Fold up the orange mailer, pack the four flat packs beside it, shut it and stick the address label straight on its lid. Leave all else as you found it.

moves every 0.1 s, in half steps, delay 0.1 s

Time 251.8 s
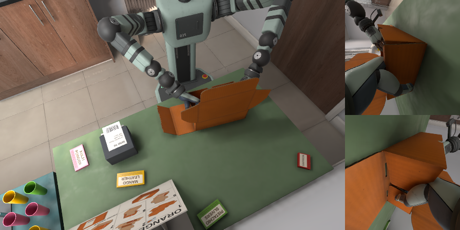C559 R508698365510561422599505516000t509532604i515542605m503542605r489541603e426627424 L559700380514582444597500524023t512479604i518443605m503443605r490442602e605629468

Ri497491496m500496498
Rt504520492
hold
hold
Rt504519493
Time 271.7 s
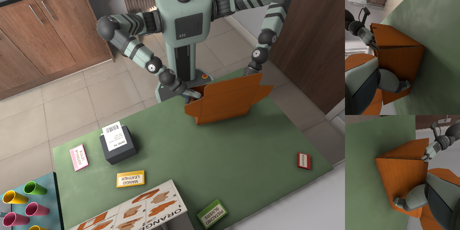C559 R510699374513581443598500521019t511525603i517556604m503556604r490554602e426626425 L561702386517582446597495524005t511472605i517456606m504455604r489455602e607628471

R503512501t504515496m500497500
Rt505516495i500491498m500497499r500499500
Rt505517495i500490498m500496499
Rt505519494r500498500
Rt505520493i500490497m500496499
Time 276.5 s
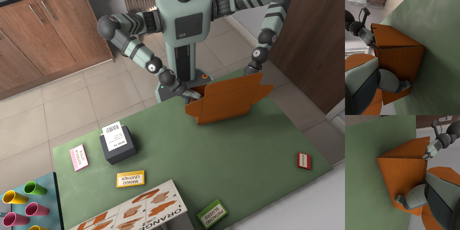C559 R509700374511582444598500520005t510530603i517546603m504548603r490548602e427626425 L562702386518582446597495524005t511473605i517456606m504455604r489455602e607628471

Rt504513496i500499500m500502501
Rt504512496r500499500
Ri501500500
Rt505512497
Rr500501500
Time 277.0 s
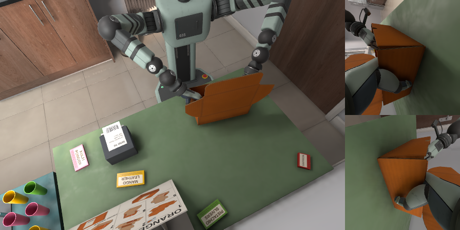C559 R510700374511583445598500520008t509528603i518547603m504550604r489548602e427626424 L562702386518582446597495524005t511473605i517456606m504455604r489455602e607628471

Rt505512497i499500500
hold
R497534499t504512496r500499500 L504530500
R500520500r500499500 L502518499
R502504499t504511496i500501500m500501500 L500504500t502487496i500507497m500501499
R502502499t504507498i500502501m500502501r500502500 L500502500t500495499i500503499m500501500r500501500
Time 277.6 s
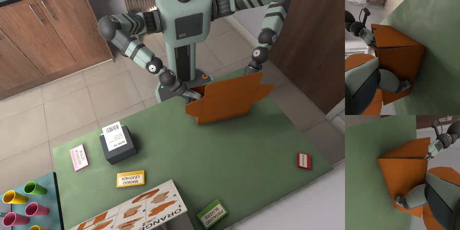C559 R510700374511583446598501521008t510528603i517547603m504550604r489548602e427626425 L562702386518582446597495524005t512473605i517456606m504455604r489455602e607628471

Rt503500500i501506501m500504501r500506500 Lt499500500i499500500m500499500r500499500
R502504504t502495501i501507502m500505501r500508500 Lt499501500i499499500
Rt501495501m500504501 Lm500499500r500498500
Rt501496501 Lt500501500i500499500m500498500r500498500
Lt500502500i500497500m500497500r500496500
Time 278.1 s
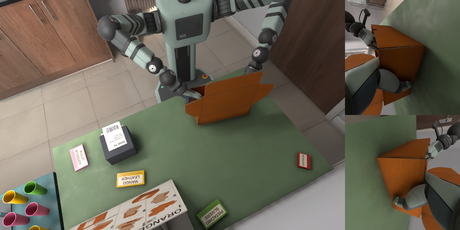C559 R510700374512582444598500522018t512524604i518554605m504555605r489555602e427625425 L562702386518582446597495524008t512475605i517454606m504454604r489454602e607628472

Rt500499500i500501500 Lt500506499i500491499m500493500r500492500
Rt500501500 Lt500506499i501490499m500493500r500491500
Lt501505499m500494501r500494500
Lt501501500i501496500
Lt501499500i500499500
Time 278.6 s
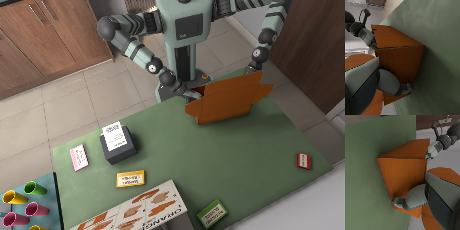C559 R510700374512582444598500522020t513523605i518556605m504556605r489556602e426625425 L562702386518582445597495524022t512481604i518445605m503446605r489445602e607628472

R497498504t500498500i500502500m500502500r500502500 L498496505t501500500i500498500m500497500r500497500
R496460515t500495500i500505500m500505500r500505500 L494460516t500503500i500495500m500494500r500495500
R494418529499500498500 L490418529t500503500m500495500e502468541
R494394538 L488394539t500501500i500497500e500460551
R492402539 L490400545t500501500m500498500r500498500e498464552
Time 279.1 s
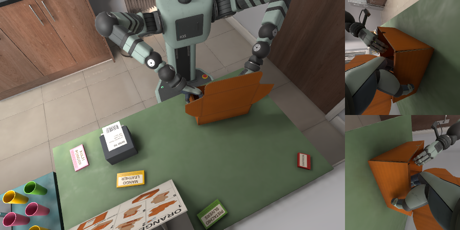C559 R510691376513582444598500522027t512520605i518559605m504559605r489560602e424621430 L561693389518582445597495524029t513482604i518440605m503440605r489440602e607624477

R495440527 L506428559503500501500t500504500i500496500m500496500r500495500e512480563
R493480517502502499500t500499500i500501500m500501500r500501500 L523460576504498503500t500507500i500493500m500492500r500492500
R477498507502514495500t500495500i500504500m500504500r500504500 L539476586504498503500t500510500i500490500m500490500r500490500
R453500500503528492500t500492500i500508500m500508500r500508500 L545482589504500505500t500511500i500489500m500489500r500489500e550548582
R441500497504536489500t500489500i500510500m500510500r500510500 L544482592504502505500t500509500i500491500m500492500r500492500e556576575
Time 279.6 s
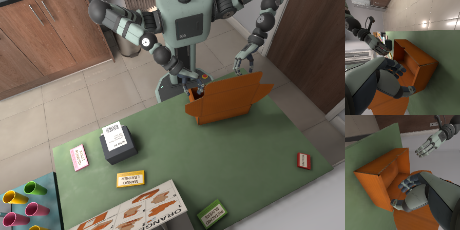C559 R506678383511582444598498517032t512517605i518562605m504562605r489562602e418615438 L564676406517583446597496525043t512488604i518433605m503433605r489432602e612620497

R442498494504536489500t500488500i500511500m500511500r500511500 L546484591506500504500e552590566
R441500493504536489500t500488500i500511500m500512500r500511500 L548484590e540594556
R441500493504536489500t500488500i500512500m500512500r500511500 L547482589505500502500e530590548
R442502494504536489500t500491500m500509500r500509500 L548482590506500504500e520584542
R442500494504536489500e465524515 L545484585506500504500e512572534
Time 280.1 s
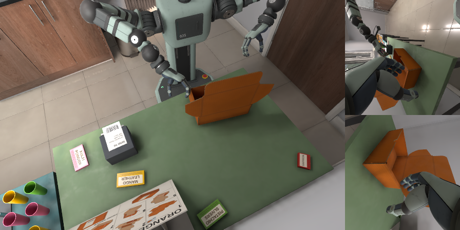C559 R490678381501583445598488484065t512501605i518578606m504578605r489578602e407618445 L577671430513585449597499524060t512497604i518424605m503425605r489425602e625644515

R442500494502536490500e460538508 L527492551
R442500494504536489500e462544505 L508498516
R441500493504536489500e466544503 L499498503
R441500493505536491500e470542501 L498498501
R442500494505536491500e476538500
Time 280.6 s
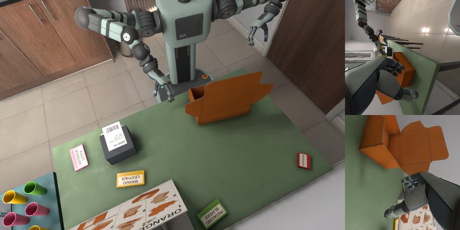C559 R474677379491585449585479451075t512495605i518583605m503583605r489583602e397628448 L583669442512587451597500524060t512497604i518424605m503425605r489424602e627654520

R442500494502536490500e481532502
R441498493502536490500e484526503
R441500493504534489500e488522503
R441500493504536489500e492518502
R442498494503536492500
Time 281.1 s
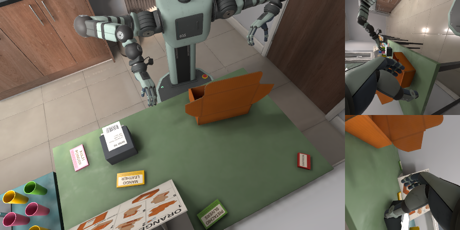C559 R457677376484588456561474425075t512495605i518583605m503583605r489583602e391638449 L583669442512587452597500524060t512497604i518424605m503425605r489424602e627654520

R442498494505536491500
R441498493504536489500
R443500492502536490500
R441500493502536490500
R442498494504534489500
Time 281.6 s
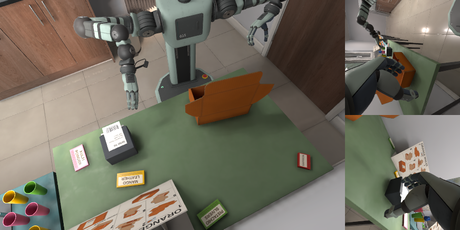C559 R441677374479591465529472409075t512495605i518583605m503583605r489583602e389639450 L583669442512587452597500524060t512497604i518424605m503425605r489424602e627654520

R442498494504536489500
R439500494505536491500
R441498493503536492500
R439498494502536490500
R439498494504536489500e505486502
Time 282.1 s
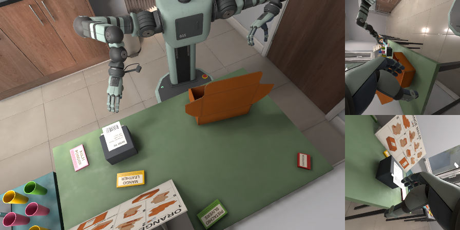C559 R425677372479595475494474404075t512495605i518583605m503583605r489583602e389639451 L583669442512587452597500524060t512497604i518424605m503425605r489424602e627654520

R439498494504536489500e510476502
R441498493502536490500e512474501
R441498493502536490500e513476498
R439498494504536489500e513478496
R439500494505536491500e517476494
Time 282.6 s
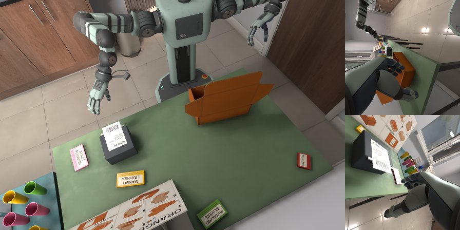C559 R409677370482597485460479411075t512495605i518583605m503583605r489583602e391634451 L583669442512587452597500524060t512497604i518424605m503425605r489424602e627654520

R439500494503536492500e522468494
R439498494502534490500e526464494
R437496494502536490500e529464491
R437496494504536489500e534468484
R439498494504536489500e538472477
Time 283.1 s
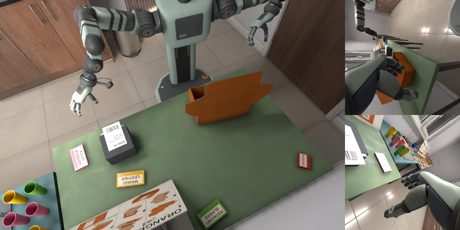C559 R392677368488599493430487429075t512495605i518583605m503583605r489583602e397626450 L583669442512587452597500524060t512497604i518424605m503425605r489424602e627654520

R440498495502536490500e542476471
R438496496503536492500e544482466
R438496496503534492500e546492458
R442496494503532492500e542506453
R463496498500522496500
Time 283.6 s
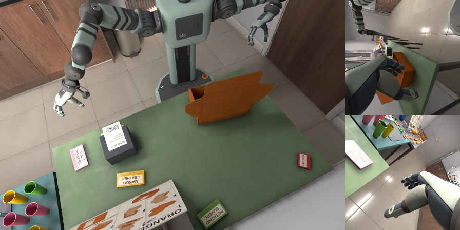C559 R376677366498600500410498456075t512495605i518583605m503583605r489583602e408620442 L583669442512587452597500524060t512497604i518424605m503425605r489424602e627654520

R487498502499508498500
hold
hold
hold
R500500500
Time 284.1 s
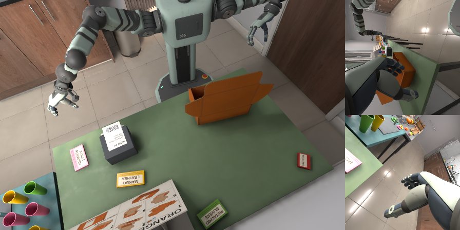C559 R372677366500600500406500465075t512495605i518583605m503583605r489583602e411621438 L583669442512587452597500524060t512497604i518424605m503425605r489424602e627654520

hold
L502498504
hold
hold
hold
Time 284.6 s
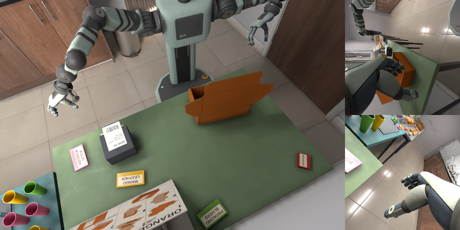C559 R372677365500600500406500465075t512495605i518583605m503583605r489583602e411621437 L583669442512587452597500524060t512497604i518424605m503425605r489424602e627654520

B504498503
B515493510
B529486520
B540481528
B544479530
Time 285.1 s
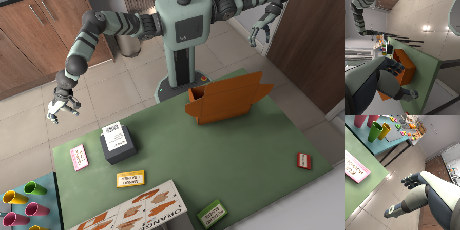C559 R376676352500600499408500461075t512495605i518583605m503583605r489583602e412621428 L584669437514586452596500528060t512497604i518424605m503425605r489424602e625654517

B541481528
B531486522
B516493511
hold
hold
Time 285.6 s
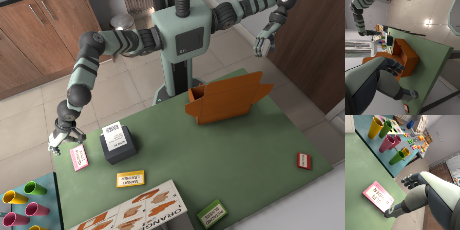C559 R386677324500600501411500454075t512495605i518583605m503583605r489583602e416621401 L587669425518587454594500535060t512497604i518424605m503425605r489424602e621654509

hold
hold
hold
hold
R500496504
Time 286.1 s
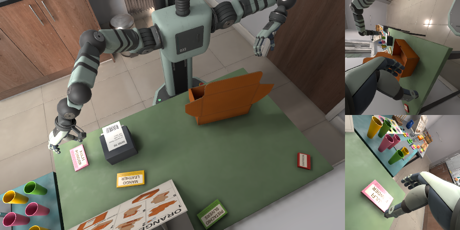C559 R386677325500600500411500454075t512495605i518583605m503583605r489583602e416621401 L587669426518587454594500535060t512497604i518424605m503425605r489424602e621654509

hold
hold
R498536492
R497574484500498500500
R495590480
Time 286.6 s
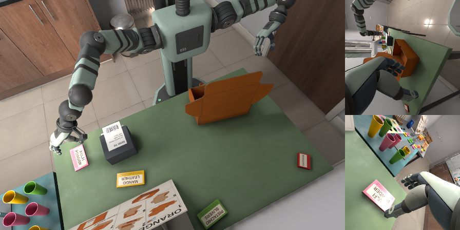C559 R386682324500600500411500454075t512495605i518583605m503583605r489583602e416623401 L587669426517587453594500535060t512497604i518424605m503425605r489424602e621654509

R496584482
R497562490
R499540498
R501532502
R500530504
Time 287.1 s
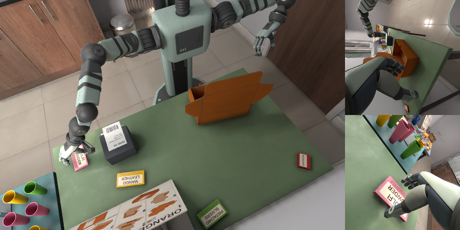C559 R385700320500600500411500454075t512495605i518583605m503583605r489583602e414631396 L587669426518587453594500535060t512497604i518424605m503425605r489424602e621654509

R499518503
hold
hold
Rt500501500i500498500m500498500r500498500
Rt500504500i500495500m500494500r500494500
Rt500508500i500492500m500491500r500491500
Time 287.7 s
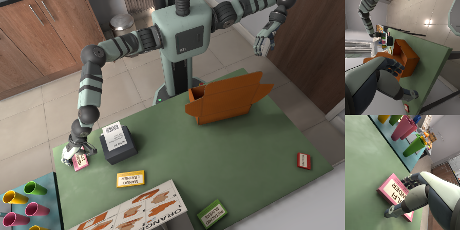C559 R385703321500600500411500454074t512496605i518582605m503583605r489583602e413633395 L587669426518587453594500535060t512497604i518424605m503425605r489424602e621654509

Rt500510500i500490500m500488500r500489500
Rt500510500i500489500m500488501r500489500
Rt500510500i500495500m500493500r500495500
Rt500498500i500501500m500495500r501500500
R501502502t500504500i500498500m500499500r500499500
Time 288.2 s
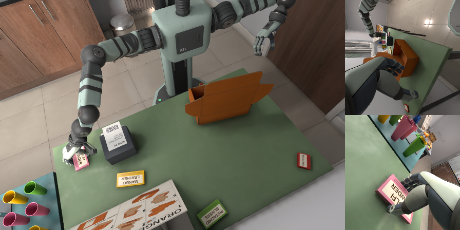C559 R385703320500600500411500454055t513504605i518572605m503571605r489571602e413633395 L587669426518587453594500535060t512497604i518424605m503425605r489424602e621654509

Rt500513500i499493500m500497500r500498500
Rt501522498i499488499m500495499r500497500
Rt501523498i499488499m500494499r500497500
Ri500487499m500493499r500496500
Rm500492499
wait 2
R499454503
R501408502500498500500
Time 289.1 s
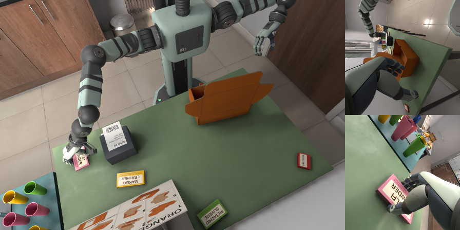C559 R385703320500600500411500454053t513505605i517571605m503571605r489570602e413633395 L587669426518587453594500535060t512497604i518424605m503425605r489424602e621654509

R512386506t500523497m501493499
R527398514500494500500
R555428527500486500500
R583464540500478500500
R598486546500476500500e490458549
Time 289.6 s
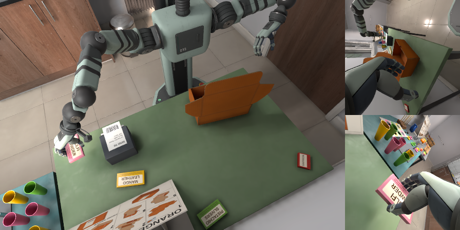C559 R391679323500600500414500448053t513505605i518570606m504570605r489570602e417621402 L587669426518587453594500535060t512497604i518424605m503425605r489424602e621654509

R600494547499476498500e497464541
R602494547501476497500t499522497e498472534
R603494548502474499500
R600494547502474499500
R603494548501474497500
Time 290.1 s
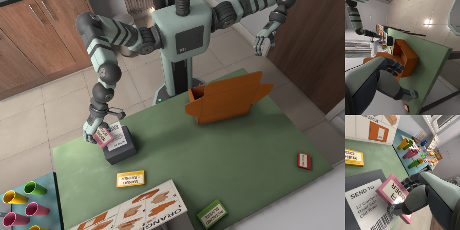C559 R418677336499600500429499430053t513505604i518570606m504570605r489570602e415612413 L587669426518587453594500535060t512497604i518424605m503425605r489424602e621654508

R600494547499476498500
R600494547499476498500
R600494547502474499500
R600494547502474499500
R602496547502474499500e531486501
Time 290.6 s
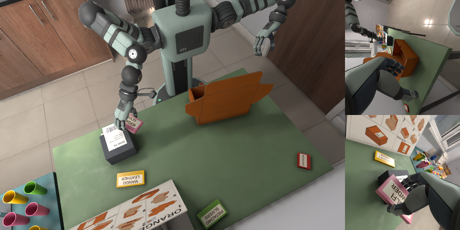C559 R446676349499600500447499415053t512505604i518570606m504570605r489570602e420605418 L587669426518587453594500535060t512497604i518424605m503425605r489424602e621654508

R601498545501476497500e533492491
R601498540499476498500e541488494
R600498538500474500500e552484497
R600498538500474500500e556484497
R603500539501476497500
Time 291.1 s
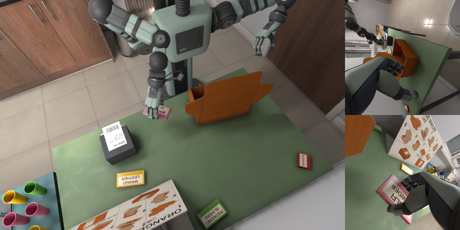C559 R474676361499600500469499405053t512505604i518570606m504570605r489570602e431601418 L587669426518587453594500535060t512497604i518424605m503425605r489424602e621654508

R600500538501476497500
R600498538500474500500
R602498538500474500500
R602500538499476498500
R602500538499476498500
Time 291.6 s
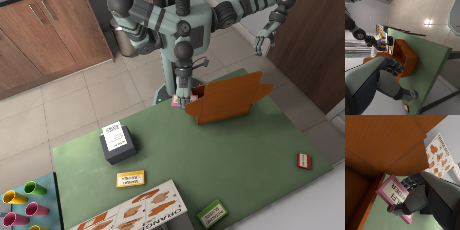C559 R502676371499600500492500400053t512505604i518570606m504570605r489570602e449598419 L587669426517587453594500535060t512497604i518424605m503425605r489424602e621654508

R602498538499474498500
R600500538500474500500
R598508538500476500500
R576538526499482498500e562524486
R553572514499486498500
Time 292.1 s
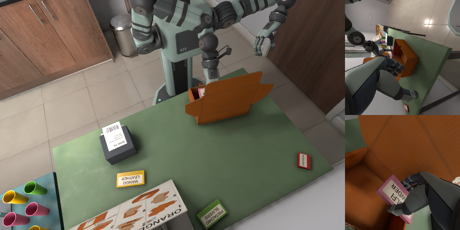C559 R530678382499600500515500401053t512505604i518570606m504570605r489570602e468599421 L587669426517587453594500535060t512497604i518424605m503425605r489424602e621654508

R527596500
R506598495
R498568496
R496532500
R496516502m499494499r501496499
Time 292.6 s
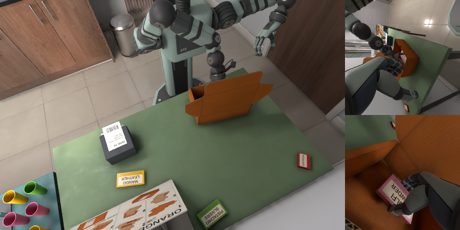C559 R538700382500600500521500402053t512505604i518570606m504570605r489570602e481608414 L587669426517587453594500535060t512497604i518424605m503425605r489424602e621654508

R496514502
R497508499
hold
hold
hold
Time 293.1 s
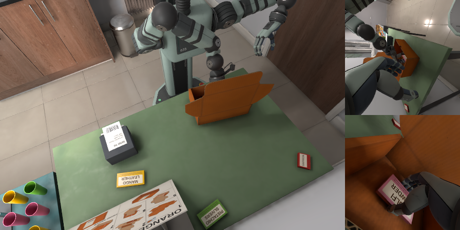C559 R538703382500600500521500402053t512505604i518570606m503570605r490570602e482609413 L587669426517587453594500535060t512497604i518424605m503425605r489424602e621654508

hold
hold
R495498503
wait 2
R496498502
hold
R498502501t499517499i500491499m500495499r500497500
Rt500506500i500497500m500498500r500499500
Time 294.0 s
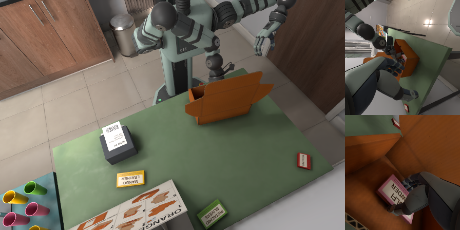C559 R537703383500600500521500402053t512505604i518570606m503570605r490570602e482609413 L587669426517587453594500535060t512497604i518424605m503425605r489424602e621654508

Rt500499500i500501500m500501500r500501500
hold
Ri500501500m500501500r500501500
Rt500499500i500501500m500501500r500501500
Rt500498500i500503500m500503500r500503500
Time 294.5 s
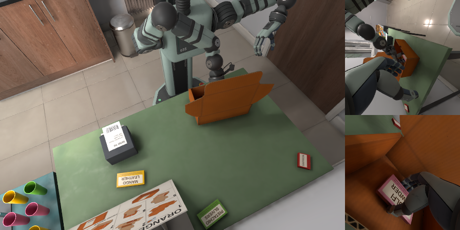C559 R538703383500600500521500402057t512503604i518572606m503572605r490571602e482609413 L587669426517587453594500535060t512497604i518424605m503425605r489424602e621654508

Rt500494500i500507500m500507500r500508500
Rt500495500i500507500m500507500r500508500
Rt500498500
R496490502m501502500
R495452504
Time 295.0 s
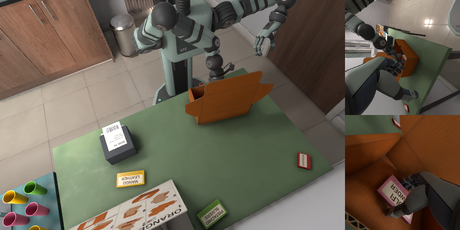C559 R538703383500600500521500402069t512497604i518579606m503579605r490579602e482609413 L587669426517587453594500535060t512497604i518424605m503425605r489424602e621654508

R495410507t500499500i500502500m501502500r500502500
R486390507
R469398506m500502500
R437430499
R407466491502502499500
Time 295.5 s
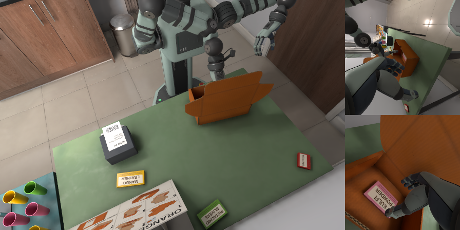C559 R534682384500600499521499402072t512497604i518581606m504581605r490582602e470600420 L587669426517587453594500535060t512497604i518424605m503425605r489424602e621654508

R391486486e396498477
R387496485501504502500e393514462
R389500486501504502500e393526462
R388498485e389528476
R390498479500502500500e392530492
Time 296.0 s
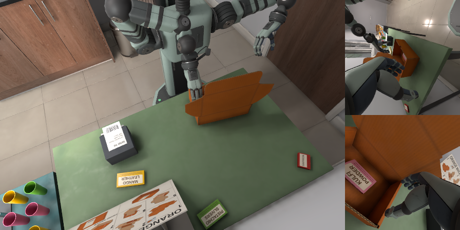C559 R507677380500600500519500402072t512497604i518581606m504581605r490582602e442601415 L587669426517587453594500535060t512497604i518424605m503425605r489424602e621654508

R394498469500504500500e398536500
R408500446e417546493
R424500425501504502500
R435500411
R441500404498504501500
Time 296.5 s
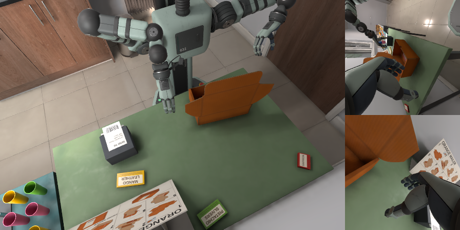C559 R481676367500600500516500401072t512497604i518581606m504581605r490582602e416611413 L587669426517587453594500535060t512497604i518424605m503425605r489424602e621654509

R444502405498504501500
R442502406498504501500
R442500406
R442500406498504501500
R444500405
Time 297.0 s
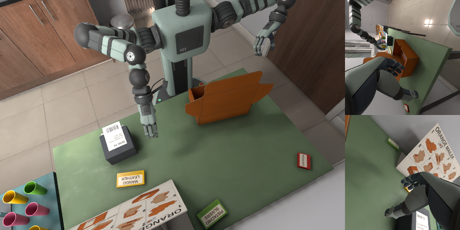C559 R466676341500600501514501401072t512497604i518581606m504581605r490582602e411619408 L587669426517587453594500535060t512497604i518424605m503425605r489424602e621654509

R443498403498504501500
R444498405
R444498407498502501500
R442498406498504501500
R445496413496504502500
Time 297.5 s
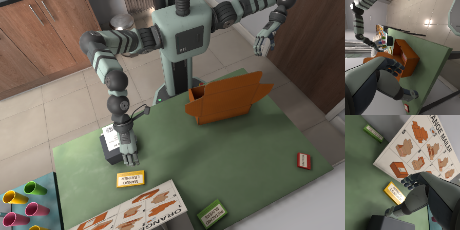C559 R451676314500600501511501401072t512497604i518581606m504581605r490582602e417623400 L587669426518587453594500535060t512497604i518424605m503425605r489424602e621654509

R465496446
hold
hold
hold
hold
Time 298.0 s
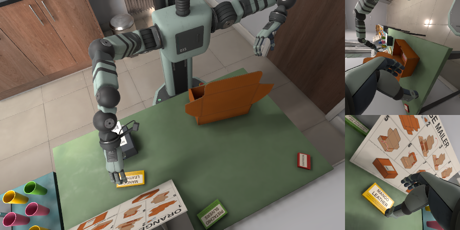C559 R444676302500600500510500400072t512497604i518581606m504581605r490582602e424626394 L587669426518587453594500535060t512497604i518424605m503425605r489424602e621654509

hold
R500500500
hold
R501500502
hold
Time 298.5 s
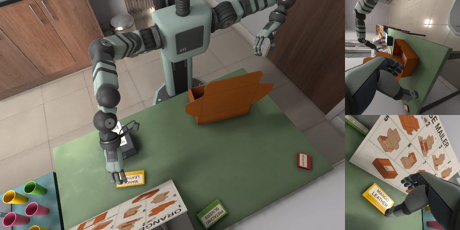C559 R444676302500600500509500400072t512497604i518581606m504581605r490582602e424626393 L587669426518587453594500535060t512497604i518424605m503425605r489424602e621654509

R499500503
hold
R498518501
R501554497
R503580496
R503588496500498500500
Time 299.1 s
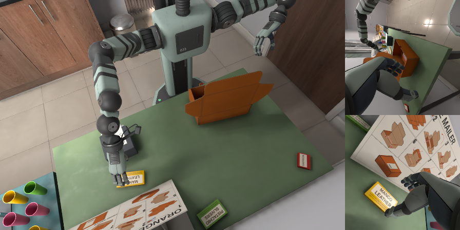C559 R444684301500600500509500400072t512497604i518581606m504581605r490582602e423628393 L587669426517587453594500535060t512497604i518424605m503425605r489424602e621654509

R501574497
R500554500
R501536502
R501532502
R499524503
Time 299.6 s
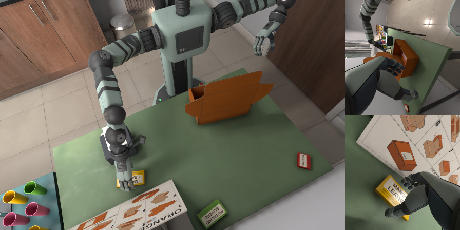C559 R445701300500600500510500401072t512497604i518581606m504581605r490582602e421635390 L587669426518587453594500535060t512497604i518424605m503425605r489424602e621654509

hold
R498500501
hold
Rt500504500i500497500m500496500r500496500
Rt500508500i500494500m500493500r500492500
Rt500511500i500491500m500490500r500489500
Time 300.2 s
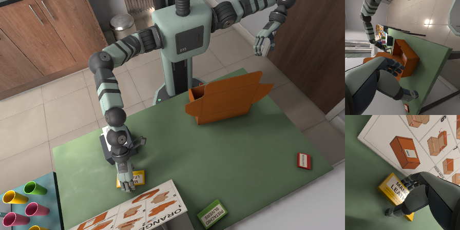C559 R445703300500600500510500401069t512499604i518580606m504580605r490580602e420637389 L587669426518587453594500535060t512497604i518424605m503425605r489424602e621654509

Rt500511500i500490500m500489500r500489500
Rt500510500i500489500m500489500r500494500
Rt501505500i500499500m500499500r500499500
Rt501514499i500497500m500500499r500498500
Rt501522497i500493499m500498499r500497500
